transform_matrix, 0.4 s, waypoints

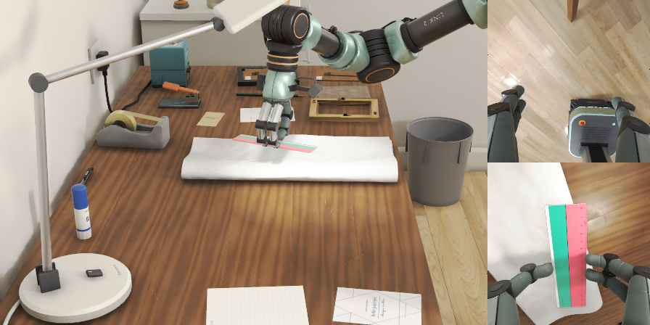R 504 -451 787, 17 5 -98, 87 46 18, 42, tips 0 -29 130, 12 29 131, -12 29 131. L 544 237 639, 0 0 -100, 0 -100 0, 126, tips 0 75 145, 12 -74 147, -12 -74 147. Camera 1500 614 1429, -59 -69 -42, -75 66 -2
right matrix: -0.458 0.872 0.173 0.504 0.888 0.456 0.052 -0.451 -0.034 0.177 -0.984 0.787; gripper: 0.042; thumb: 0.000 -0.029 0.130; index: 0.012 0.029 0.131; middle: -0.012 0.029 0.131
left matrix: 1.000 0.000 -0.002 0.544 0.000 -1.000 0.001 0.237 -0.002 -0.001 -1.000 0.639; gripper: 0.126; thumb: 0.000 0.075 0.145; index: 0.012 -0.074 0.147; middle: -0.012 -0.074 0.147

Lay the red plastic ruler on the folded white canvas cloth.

right matrix: -0.675 0.737 0.032 0.443 0.737 0.676 0.011 -0.473 -0.014 0.031 -0.999 0.762; gripper: 0.027; thumb: 0.000 -0.018 0.125; index: 0.012 0.020 0.127; middle: -0.012 0.018 0.127
left matrix: 1.000 -0.001 -0.001 0.544 -0.001 -1.000 0.001 0.237 -0.001 -0.001 -1.000 0.639
